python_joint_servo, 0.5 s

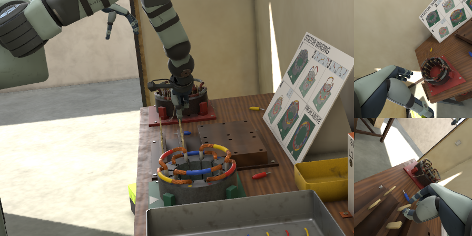R joints 116 12 11 101 -21 -7 -73, 475 -82 85, -2 1 -100, 32 95 0, 8, tips 13 25 104, 13 54 105, 6 37 63, -8 34 55. L joints 169 -13 -20 139 -23 4 -7, 424 235 298, 1 0 -100, -100 0 -1, 81, tips 13 10 103, 18 -89 104, 3 -89 105, -11 -90 102. Torso joints 782. Base. Camera -48 -1507 574, 32 89 -31, 92 -37 -10
right.servo_j([2.024, 0.201, 0.198, 1.762, -0.374, -0.127, -1.281])
right.gripper.move(0.008)
right.move_thumb(0.013, 0.025, 0.104)
right.move_index(0.013, 0.054, 0.105)
right.move_middle(0.006, 0.037, 0.063)
right.move_ring(-0.008, 0.034, 0.055)
left.servo_j([2.945, -0.218, -0.356, 2.421, -0.408, 0.071, -0.115])
left.gripper.move(0.081)
left.move_thumb(0.013, 0.010, 0.103)
left.move_index(0.018, -0.089, 0.104)
left.move_middle(0.003, -0.089, 0.105)
left.move_ring(-0.011, -0.090, 0.102)
torso.move(0.782)
base.move(0.000, 0.000, 0.000)

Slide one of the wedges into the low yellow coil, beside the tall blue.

right.gripper.move(0.000)
right.move_thumb(0.013, 0.031, 0.104)
right.move_index(0.013, 0.048, 0.105)
right.move_middle(0.005, 0.037, 0.063)
